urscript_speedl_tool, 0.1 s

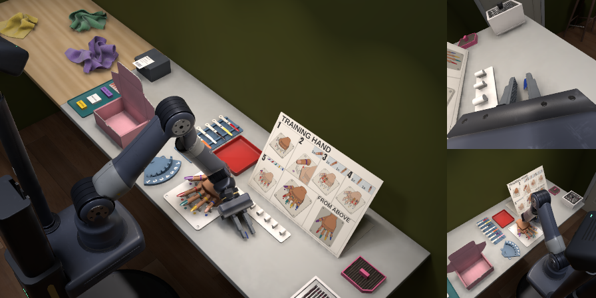R 70 1428 995, 43 49 -76, -87 1 -49, 22. Base. Camera 1444, -1 72 70, 100 1 0

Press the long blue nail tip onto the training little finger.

speedl(in_tool([0.000, 0.000, 0.000, 0.00, 0.00, 0.00]), a=5)
rq_move(203)
set_base([0.000, 0.000, 0.00])
